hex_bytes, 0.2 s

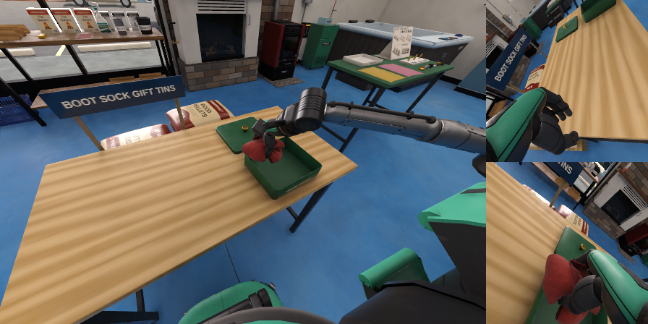R 78 349 375, 0 100 0, -45 0 89, 19, tips 15 28 125, 21 62 125, 4 62 125, -13 57 122, -28 58 109. L -548 357 120, 0 100 1, -56 1 -83, 28, tips 15 -25 124, 21 -68 125, 4 -68 125, -13 -69 122, -27 -71 109. Base. Camera 488, 4 73 68, 100 -5 0

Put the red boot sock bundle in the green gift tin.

5C27D1828803802773D48800800800800800800800800800800800800800800800800800800800800800B4B800800800800800800800800800800800800800800800800800800
